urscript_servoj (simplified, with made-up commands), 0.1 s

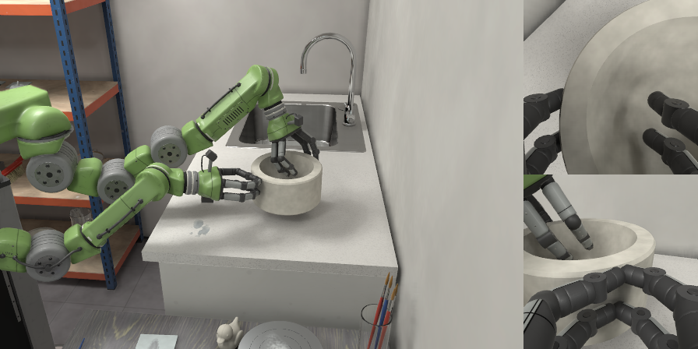R joints -60 66 -15 74 156 52 -95, 518 508 119, 59 79 -16, 80 -60 0, 0, tips 18 5 140, 18 15 145, -18 8 147, -18 -2 144. L joints 52 67 42 20 69 -134 84, 550 664 124, 47 8 -88, -18 -97 -19, 64, tips 18 38 146, 18 -42 148, -18 -38 147, -18 38 146. Torso joints 485. Camera 1223 -316 705, -57 69 -46, 77 63 -1
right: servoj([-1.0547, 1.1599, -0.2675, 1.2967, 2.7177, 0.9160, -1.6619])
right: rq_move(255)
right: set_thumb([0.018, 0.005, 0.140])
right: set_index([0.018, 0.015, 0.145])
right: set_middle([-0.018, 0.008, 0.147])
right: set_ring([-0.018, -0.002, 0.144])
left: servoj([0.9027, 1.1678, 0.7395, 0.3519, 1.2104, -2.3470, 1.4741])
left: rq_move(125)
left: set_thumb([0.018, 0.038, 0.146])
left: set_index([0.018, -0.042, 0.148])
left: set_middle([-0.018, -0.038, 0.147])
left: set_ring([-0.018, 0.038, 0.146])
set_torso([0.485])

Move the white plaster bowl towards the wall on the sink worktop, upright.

right: servoj([-1.0670, 1.3211, -0.3005, 0.9933, 2.7996, 0.7149, -1.6212])
right: set_thumb([0.018, -0.002, 0.144])
right: set_index([0.018, 0.004, 0.143])
right: set_middle([-0.018, -0.001, 0.143])
right: set_ring([-0.018, 0.001, 0.142])
left: servoj([0.9195, 1.2644, 0.5840, 0.3733, 1.1373, -2.2364, 1.3670])
left: rq_move(155)
left: set_index([0.018, -0.001, 0.135])
left: set_middle([-0.018, -0.006, 0.136])
